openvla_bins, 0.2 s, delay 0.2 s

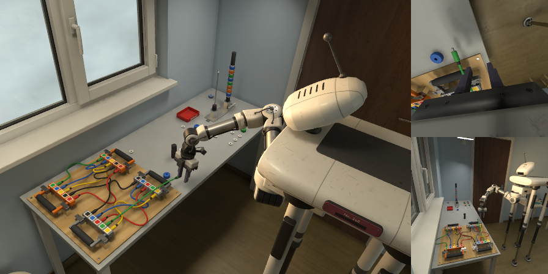R -106 190 1498, -20 85 48, 70 47 -54, 34. Base. Camera 1155, 7 -80 -60

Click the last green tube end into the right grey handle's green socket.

119 132 149 128 128 128 79 128 128 128
